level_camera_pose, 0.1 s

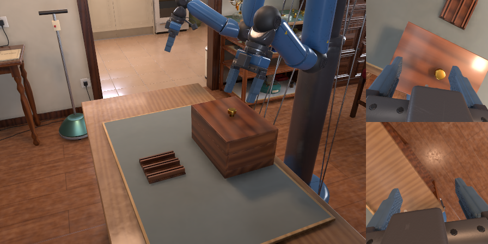R -76 449 1539, -33 94 3, 9 0 100, 94. L 162 407 881, -32 92 -24, -60 0 80, 83. Base. Camera 1436, -1 50 87, 100 2 0
R481612635467594503509500600094 L540602470468592476440500580083 B500500500

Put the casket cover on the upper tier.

L541599466468592476440500580094
